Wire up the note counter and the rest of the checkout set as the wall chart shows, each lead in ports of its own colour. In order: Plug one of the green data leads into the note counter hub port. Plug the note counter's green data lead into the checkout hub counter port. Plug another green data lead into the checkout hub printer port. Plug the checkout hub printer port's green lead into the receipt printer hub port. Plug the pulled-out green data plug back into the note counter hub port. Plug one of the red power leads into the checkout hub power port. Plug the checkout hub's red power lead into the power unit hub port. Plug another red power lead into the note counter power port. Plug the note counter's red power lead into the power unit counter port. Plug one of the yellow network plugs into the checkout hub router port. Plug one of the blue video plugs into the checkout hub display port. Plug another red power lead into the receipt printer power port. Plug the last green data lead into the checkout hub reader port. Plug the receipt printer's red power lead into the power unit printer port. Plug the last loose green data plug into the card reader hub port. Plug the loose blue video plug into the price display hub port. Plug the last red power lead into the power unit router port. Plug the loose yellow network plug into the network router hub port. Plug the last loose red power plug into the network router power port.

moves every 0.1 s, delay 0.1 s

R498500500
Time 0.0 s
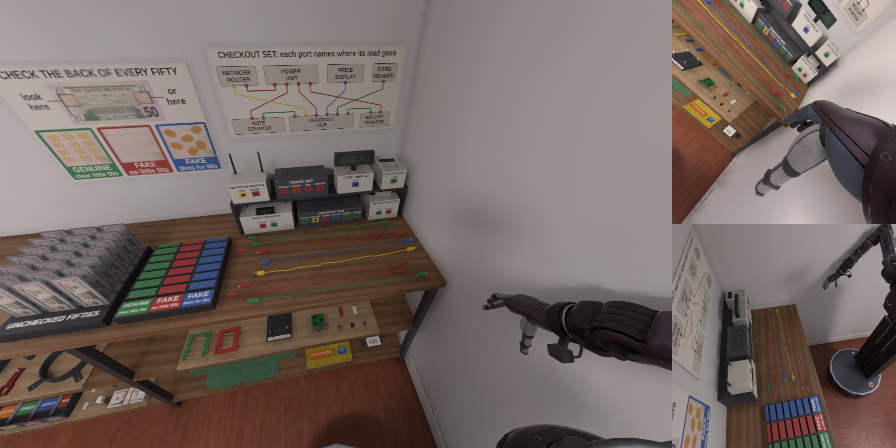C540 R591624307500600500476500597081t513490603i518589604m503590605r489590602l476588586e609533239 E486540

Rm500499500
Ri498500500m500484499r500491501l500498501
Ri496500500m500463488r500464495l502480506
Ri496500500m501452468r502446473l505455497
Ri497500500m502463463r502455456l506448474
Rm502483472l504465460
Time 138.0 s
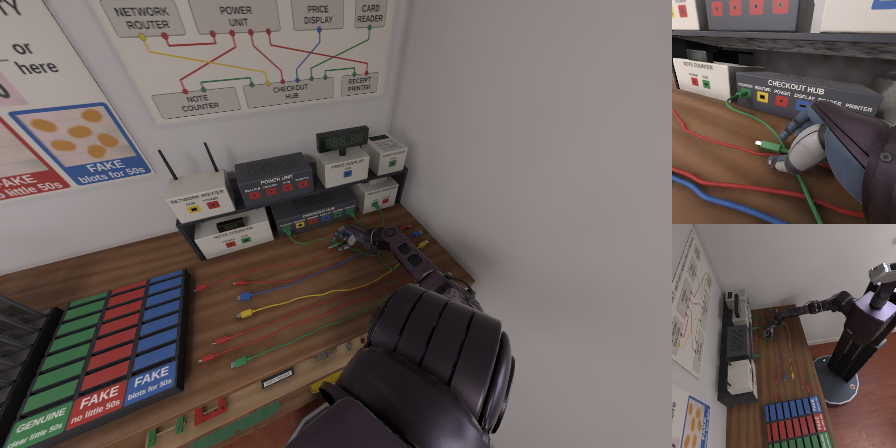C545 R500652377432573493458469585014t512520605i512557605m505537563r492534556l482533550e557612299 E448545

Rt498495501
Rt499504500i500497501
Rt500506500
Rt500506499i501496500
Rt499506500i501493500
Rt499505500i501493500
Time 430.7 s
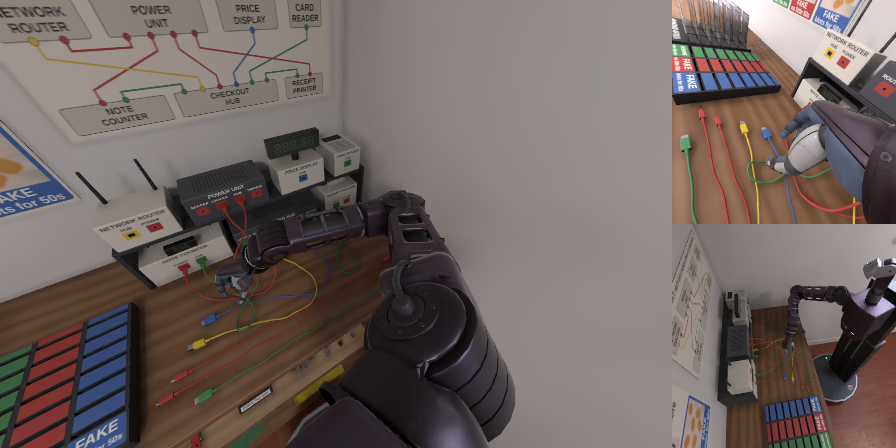C545 R436622307481592466409497542017t513518604i513560605m505537562r492534555l482533550e529586333 E448545

R475512468492518505500
R475513468492518505500e474538478
R476515468493518506500e475538473
R478520470493517506500
R480525473493517505500
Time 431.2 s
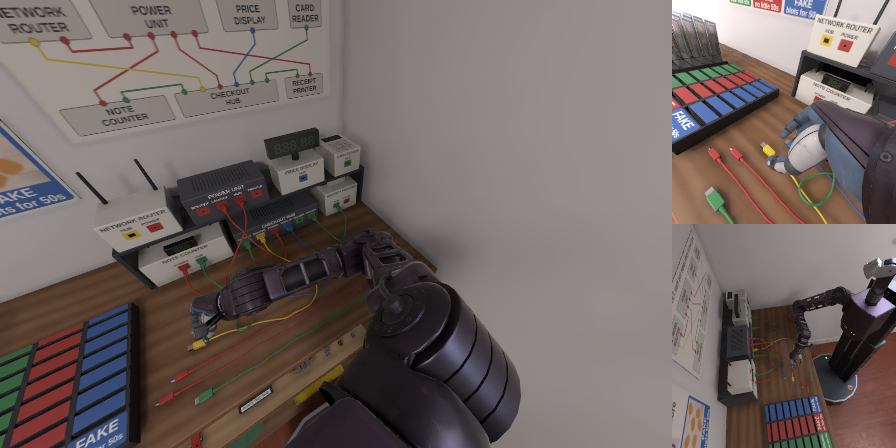C545 R423629291460584463428497569017t513518604i513560605m505537562r492534555l482533550e516607320 E448545

R485530479493517505500
R490533485493515505500
R495529492496510503500
R499521497e503508490
R500512499
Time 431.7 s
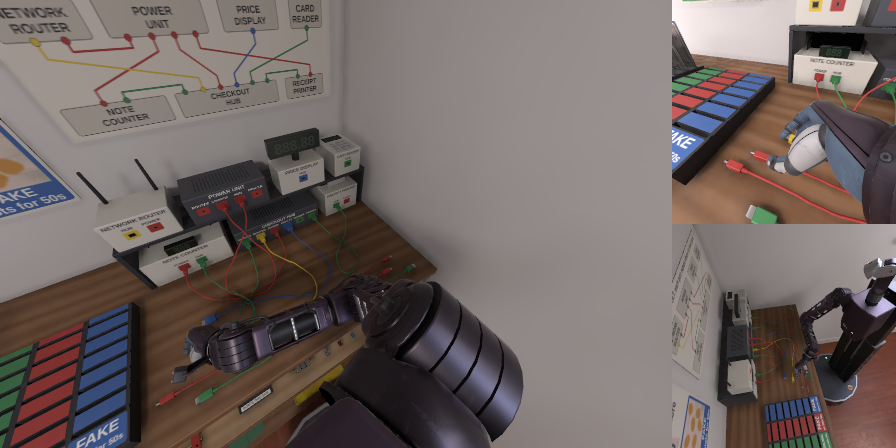C545 R417644284446577465446500584017t513518604i513560605m505537562r492534555l482533550e515619306 E448545

hold
hold
hold
R493504495500501500500t500504500i500497500
R487510492500502500500t501515497i502486497m500500499r500500499l500500499
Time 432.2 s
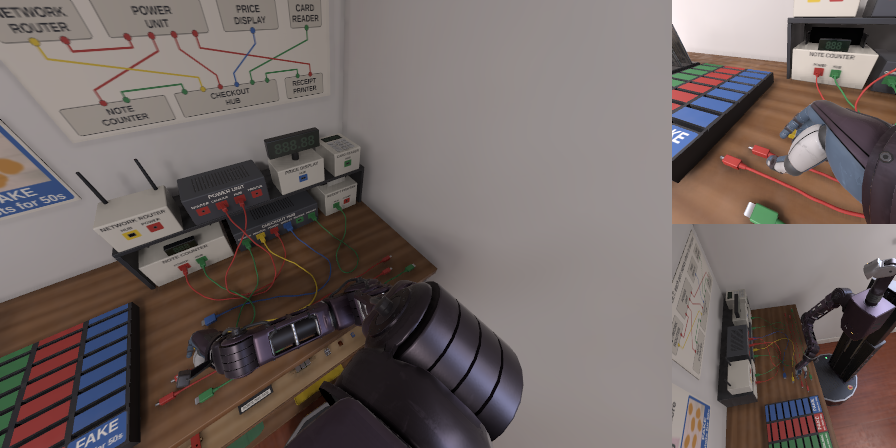C545 R416646283446577466447500585017t513519604i513560605m505537562r492534555l482533550e514620305 E448545

R485514490500502500500t500505499i500495499m500500501r499500500l501500500
R488515492t501516496i502485496m500500498r500500498l500500499
R493515495500501500500t499494502i498506502m500500501r500500501l500500501
R497512497i499506502
R499507499t499489502
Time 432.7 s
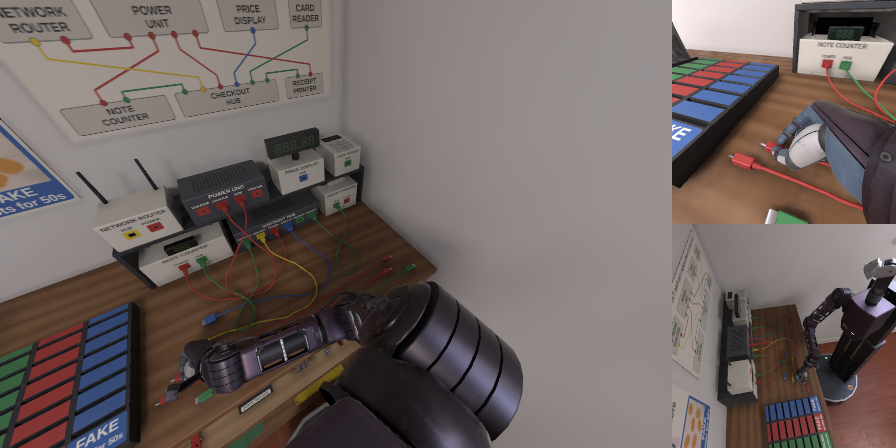C545 R411654280445577467449501586006t513526604i513554605m505537562r492534555l482533550e510623300 E448545

R499503499i499505501
Rt499496500
Ri499503500
Rt499505500i500496500
Ri500495500
hold
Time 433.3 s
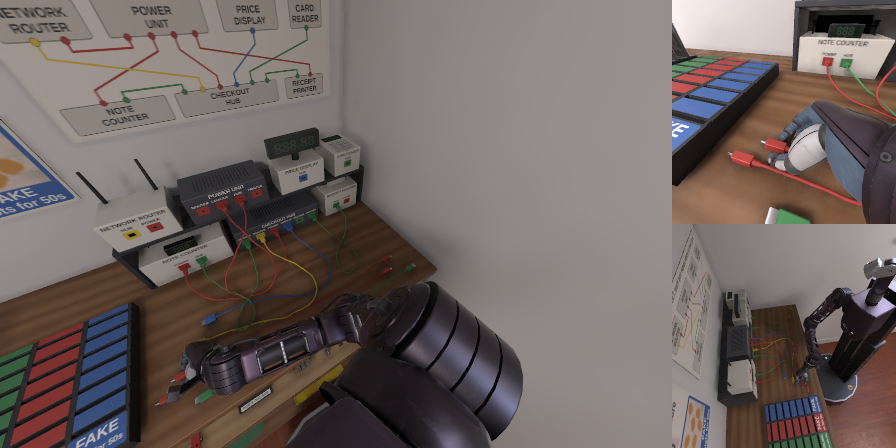C545 R411654280445576467449500586011t513523605i513556606m505537562r492534556l482533550e510623299 E448545

Rt499505500i500493500
Ri500493500
Rt500504500i501493500
Rt500505500i501491499
Rt500505498i501491497
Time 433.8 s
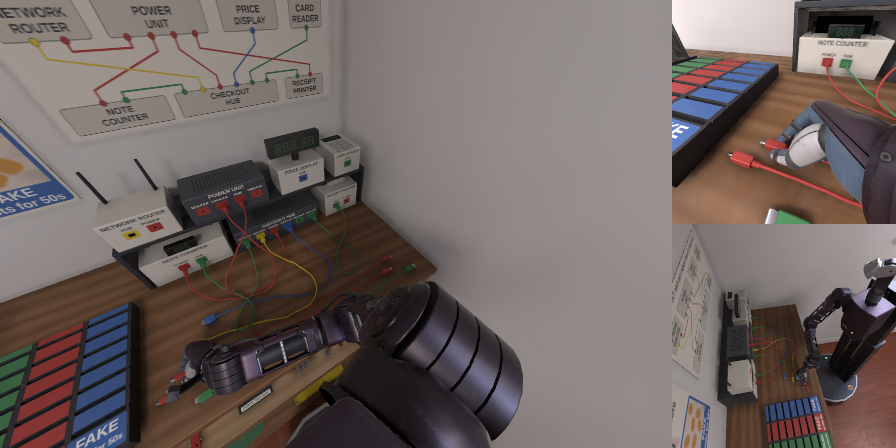C545 R411654280445576467449500586003t513528605i513550607m505537562r492534556l482533550e510623299 E448545

Rt501513495i503485493m500500498r500500498l500500498
Rt501520491i504478489m500500497l501500498
Rt502522491r500500497
Rt501521492m500500497l501501498
Rt501520492m500500497r500500498l501500498
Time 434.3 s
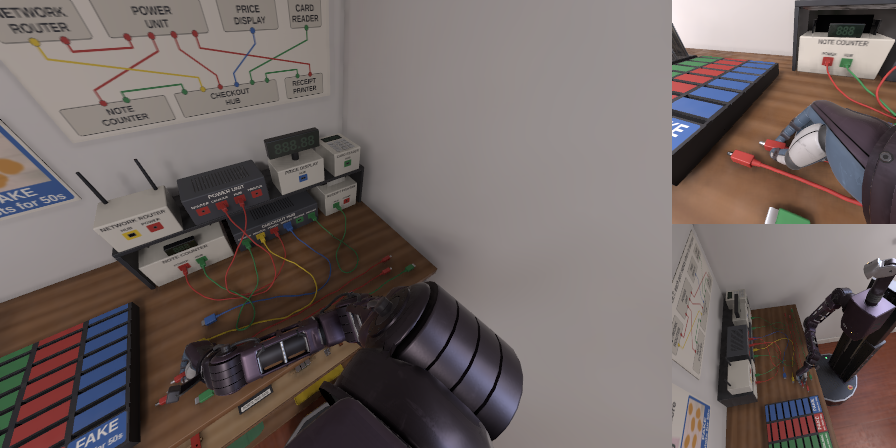C545 R411654280445577467449500586001t514529604i515547606m505537560r492534553l483533548e510623299 E448545

Rr500500498
Rm500500497r500500498l500500498
hold
R499499500m500500498r500500498l500500498
R500488500498501501500m500500498r500500498l500500498e499497505
R501475501495503501500t501517494i502482493m500500498r500500498e500495508
R506466505490506502500t502511497i501488496r500501498l500501499e504495509
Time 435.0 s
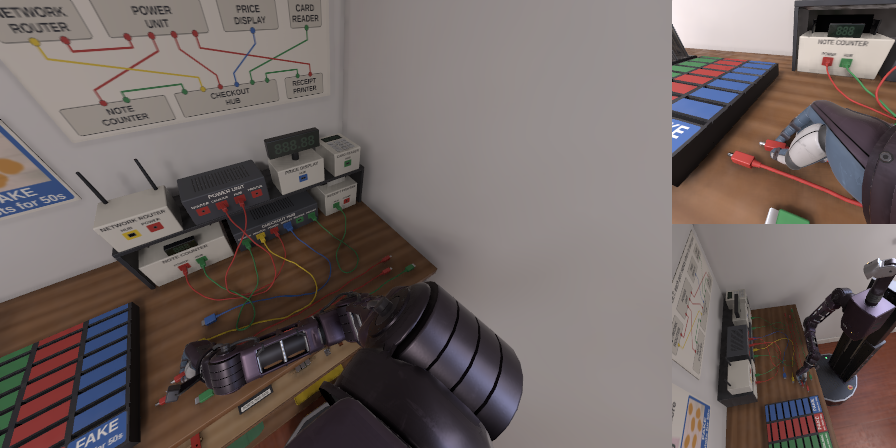C545 R411651280444575466450502586001t512529604i514547606m505537555r492534549l482533544e510622301 E448545

R510463508486508503500t502509497i500490496m500501498l500501499e508496510
R514464511483509503500t503511497i500489496e513495511
R517465515483509503500t503513496i501487495r499501499l500501499
R520468519483509503500t503516494i503485494
R522472522483509503500t502517494i503483493
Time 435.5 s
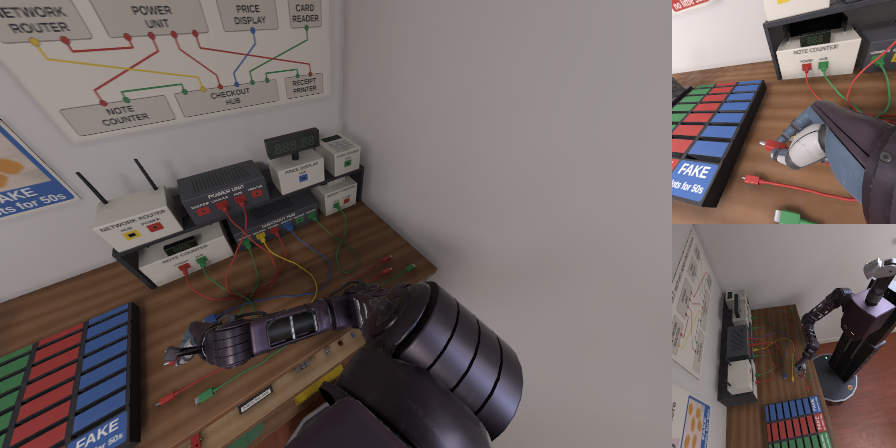C545 R418632286435562456462524590002t513529604i513548606m505538552r492535548l482534543e518619307 E448545

R524476526483509503500t503519493i504481492r500501499
R525478529483509503500t503520491i504479490e532484518
R526481531483509503500e535480519
R526484533483509503500e538477517
R527485535483509503500t501518493i504481492
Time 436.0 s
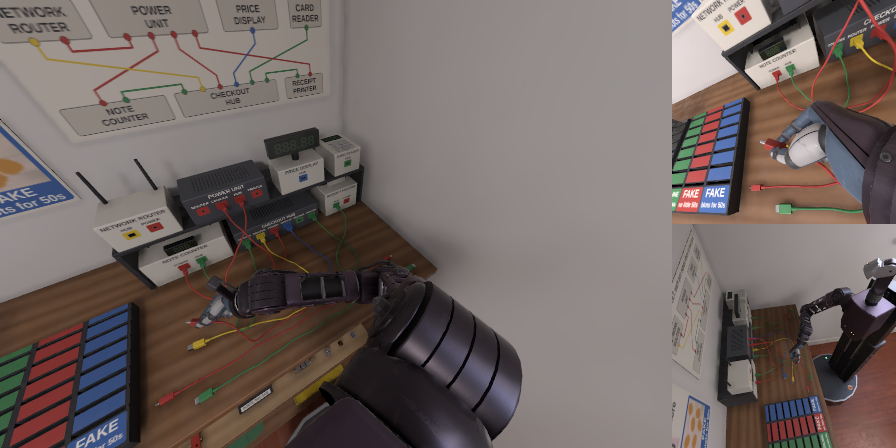C545 R430619301424543452475549583001t514529604i513548606m505538552r492536547l482535543e535610315 E448545

R528486535483509503500t501520492i504479490
R528487536483509503500
R529487537485509503500t501518493i504481492
R530487537491511500500t502520492i504479491
R532488537497512495500e531457509
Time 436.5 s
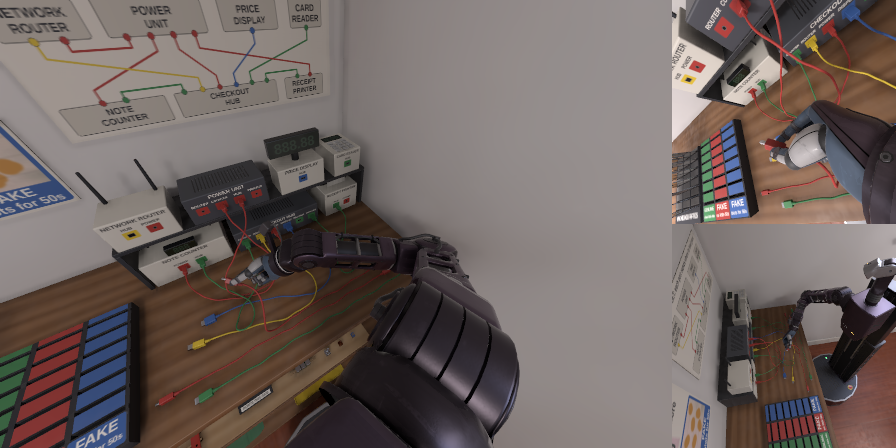C545 R445612320414525455485571569001t514529604i513548606m505538552r492536547l482535542e555593320 E448545

R534490536503513491500t501518493i504481491
R536493536507513489500t501520492i504479490
R538497535509513488500
R540501534509513487500
R541504534509514487500
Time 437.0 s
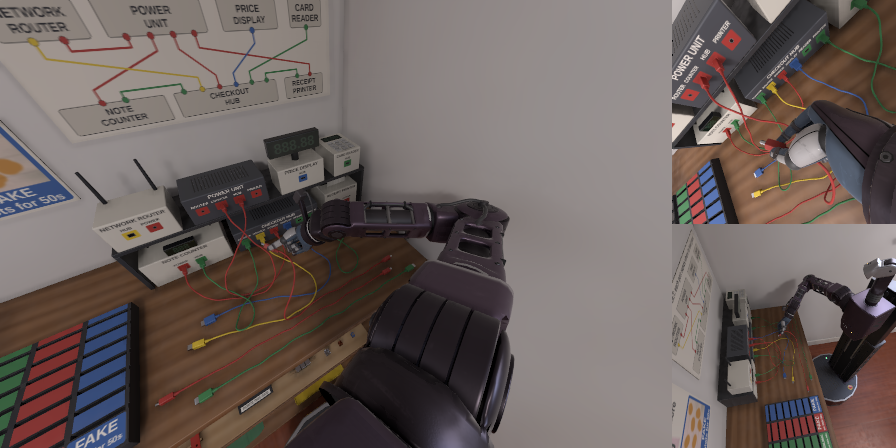C545 R464608340412542478513565575001t514529604i514548606m505538552r492536547l482535542e567575320 E448545

R543506534509514488500
R543507534509513488500
R543507534508513488500
R542508535508513489500e509505487
R541510535508512489500e508503489
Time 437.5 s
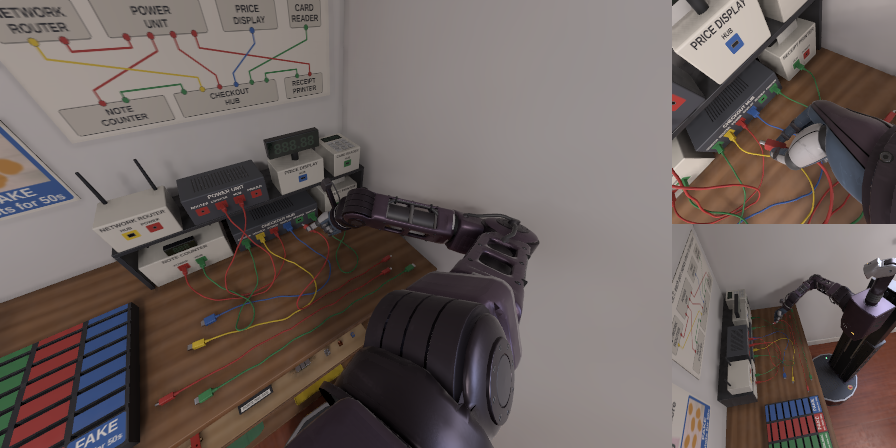C545 R486611359420560505542549577001t514529604i514548606m505538552r492536547l482535542e574581311 E448545

R541513536508512489500e505502492
R539516536507512489500e503502496
R536520537507512489500e499501501
R533523538507511490500e495501505
R531525539507511490500e492500509
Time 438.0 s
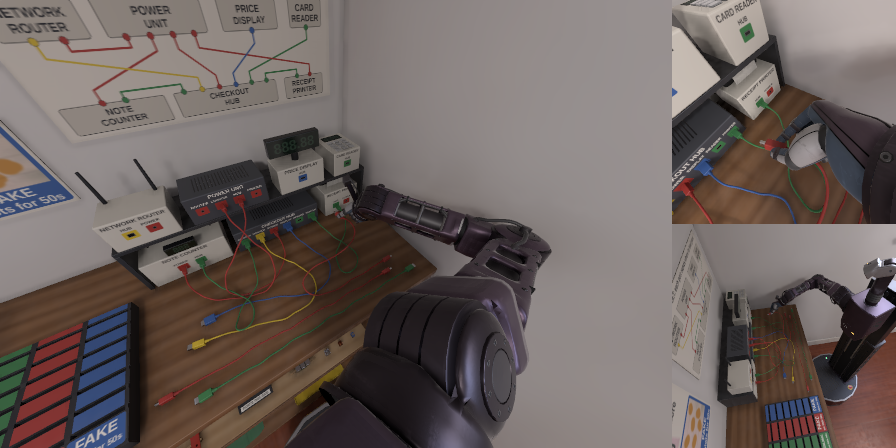C545 R507619379436571528564530571001t514529604i514548606m505538552r492536547l482535542e574581310 E448545

R528528538506511490500e488500513
R525531538506510491500e484501516
R523533539506510491500
R516534538506509491500
R505533537506509492500
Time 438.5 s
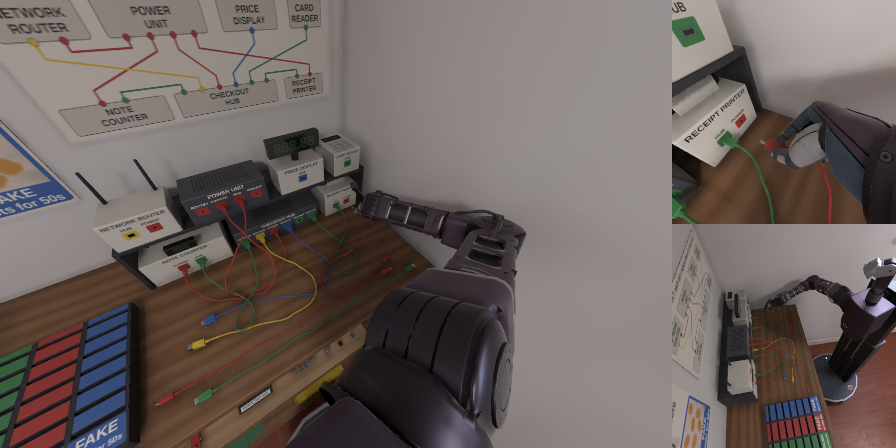C545 R521635400453576545579512561001t514529604i514548606m505538552r492536547l482535542e565583318 E448545

R492527534505508493500
R483519530504506494500
R481512523502503495500
R484508516
R490504508501500499500
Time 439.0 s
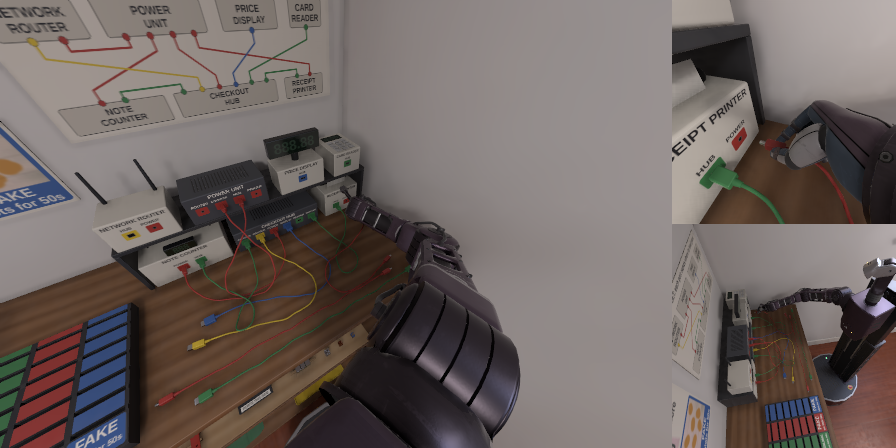C545 R517645416466577554585501553001t514529604i514548606m505538552r492536547l482535542e544596323 E448545

hold
Rt501515495i502484494
Rt500509498i501490497
hold
hold
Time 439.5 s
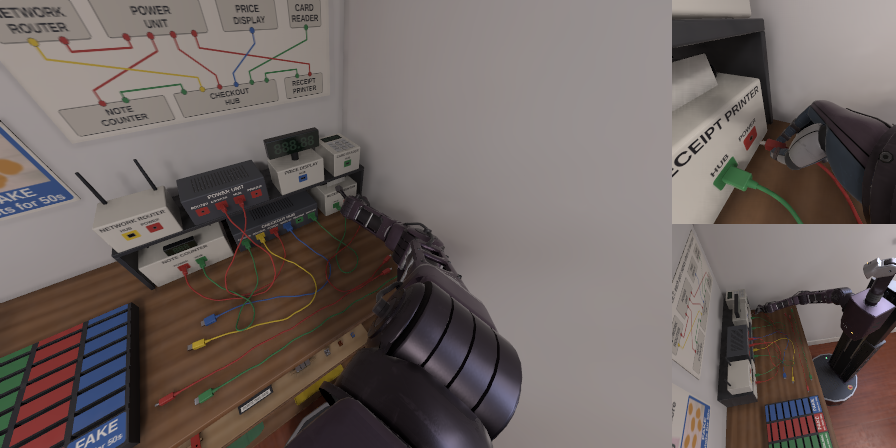C545 R516646418466576555585500553002t513529604i513548606m505538552r492536547l482535542e542597323 E448545

Rt501510497
hold
R499498502497502498500
R498496505494503497500
R496496506495503497500
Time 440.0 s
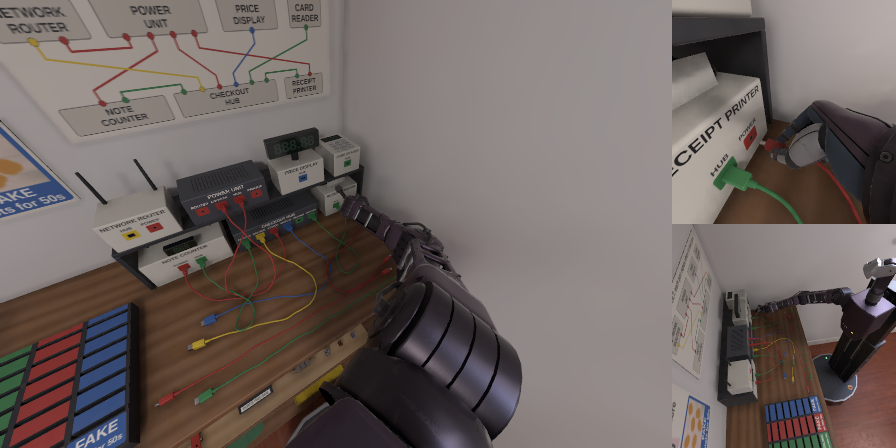C545 R515646419468578553586500551002t513528605i513548606m505538552r492536547l482535542e539596325 E448545

R496498504
R496499503
R497499503500500500500
R498499503
R498499501
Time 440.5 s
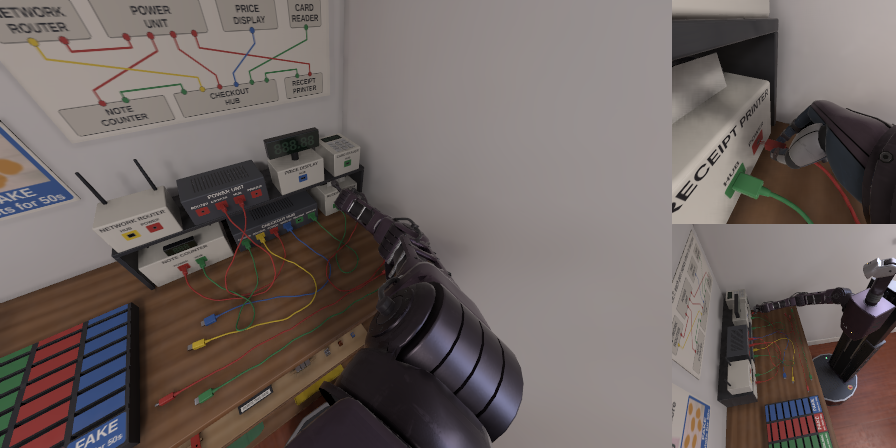C545 R514645422471581551587500549002t513528605i513548606m505538552r492536547l482535542e534596327 E448545

R498499500500501501500
R498499500
R497499501
Rt502512496i502487495
Rt503514495i503485494
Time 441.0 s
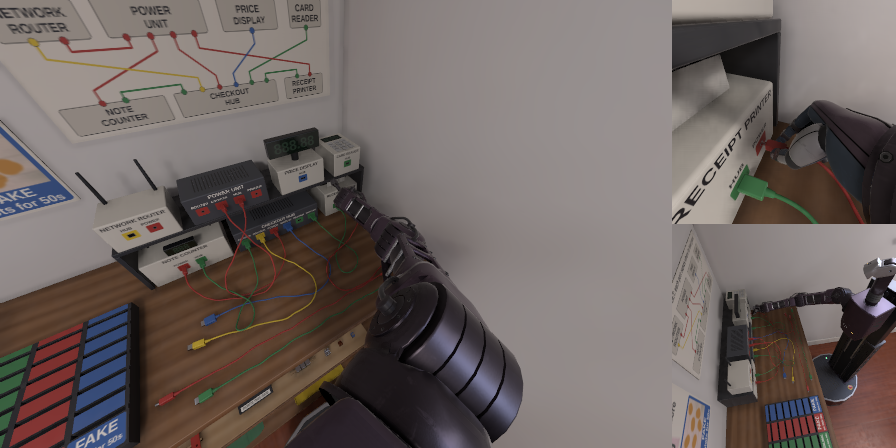C545 R513645422470581551587501549002t512529604i513548606m505538552r492536547l482535542e532596327 E448545

Rt503516494i503483493
Rt503518493i504481492
Rt503519492i504479490
Rt504522491i505477489
R497500500t505529485i507470482
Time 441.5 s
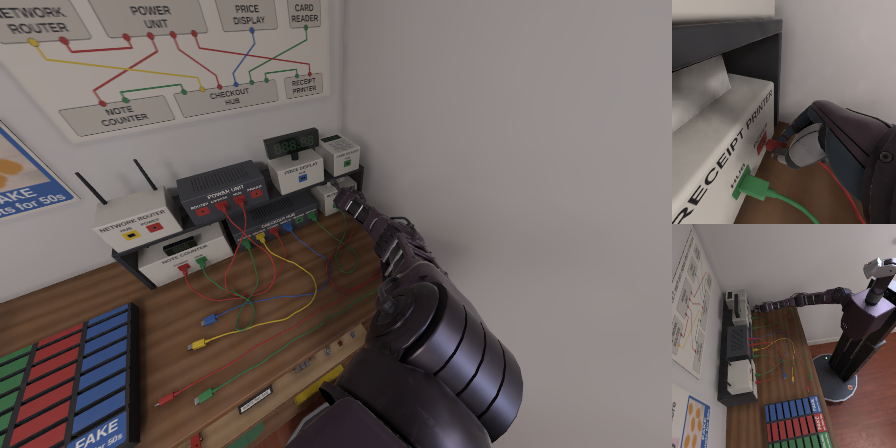C545 R513645422471581551587501549001t513529604i513548606m505538552r492536547l482535542e532596327 E448545

R496500500t505530484i507469482
R495499501500500500500t505531484i507468482
R494499503
R493500503
R493500503
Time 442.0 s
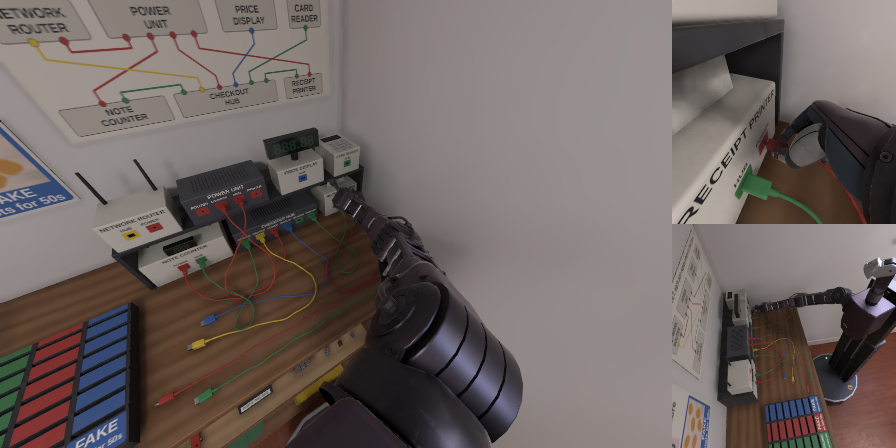C545 R512645423471581551588501548000t512531604i513549606m505538552r492536547l482535542e530596328 E448545

R493500504t506528485i507467480
R493500505
hold
R494500502
hold
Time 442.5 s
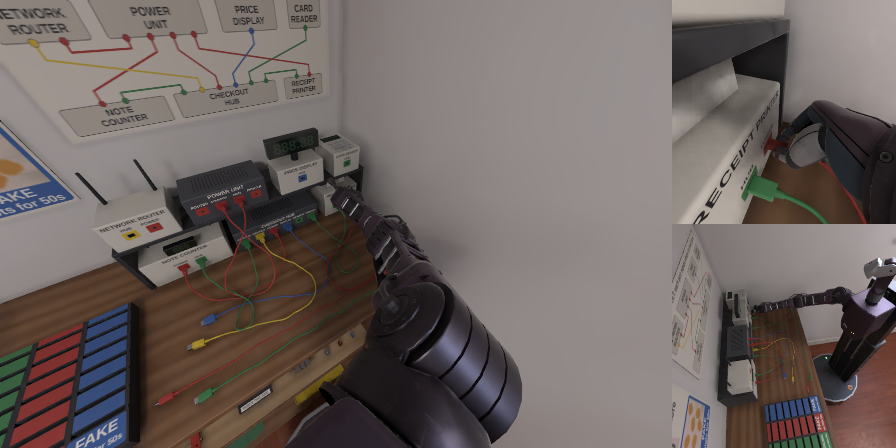C545 R511645424471581551588501548000t512531603i513549606m505538552r492536547l482535542e527595329 E448545

hold
R497500500t504518493i504478491
R499500498t501503499i501496499
R500500498t500498500i500502500
R500500498t499496500i499503500
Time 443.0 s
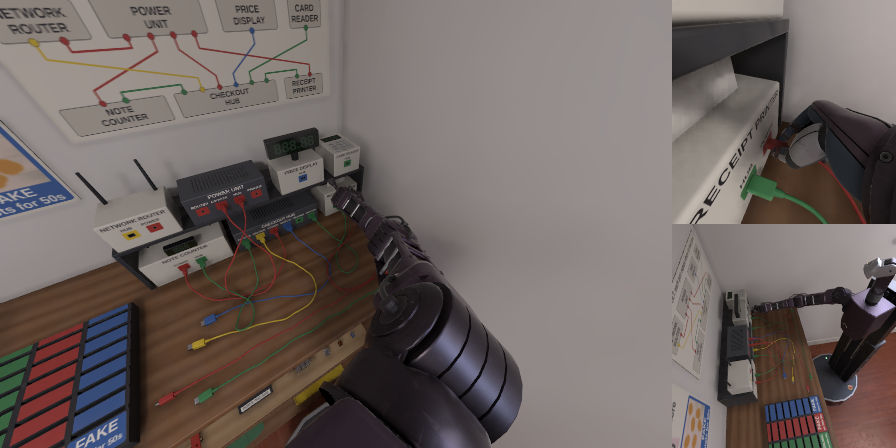C545 R512645424471581551588501548002t512530604i513551607m505538552r492536547l482535542e529596328 E448545

R500499498t500492500i499507499m500500501r500499501l500500501
R501497497t500488500i499510498m500500502l501498502
R505489492t501492501i500508499m500500505r500498505l500499504
R509481485i500503500m500499507r500499504l500499503
R515473476500499499500m500499506
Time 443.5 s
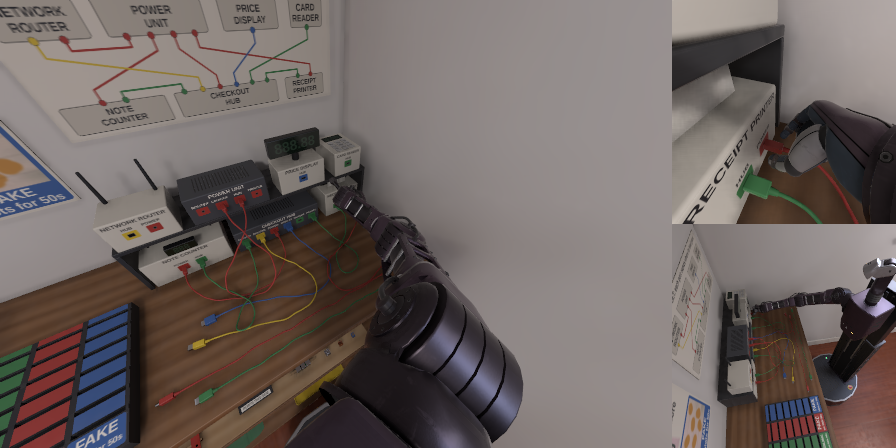C545 R514642420471581551587501548017t512519604i512561605m505537557r492534551l482533546e537595326 E448545

R519471470500497498500i500498500m500499505r500501503l501499504e554479492
R520476467499494496500m500500502
R520483466499492495500m500500502r500500503e548461493
R519487467499491494500l500500501
R515491469498489494500e533465490
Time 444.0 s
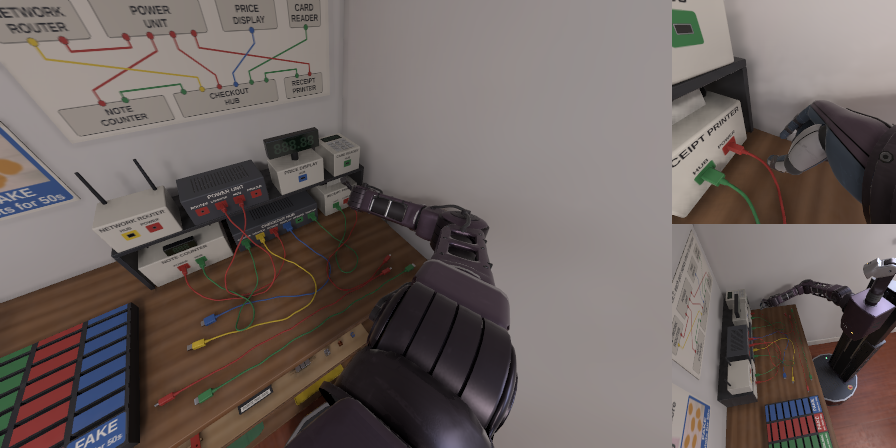C545 R524631404472583548582495557016t512519605i512559605m505536562r492535554l482532550e562579322 E448545

R512494471498488493500r500499501e527487483
R514495471498488492500e527502475
R515494470498487491500
R515494470499485489500e525512466
R514494471499484489500e521516464
